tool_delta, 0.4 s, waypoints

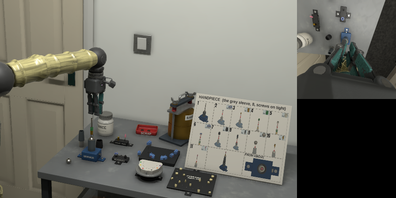R -194 660 1666, 0 100 0, -43 0 -90, 11. Base. Camera 896, 2 34 94, 100 -5 0

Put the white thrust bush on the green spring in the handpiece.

R500500521500500500497 B500500500
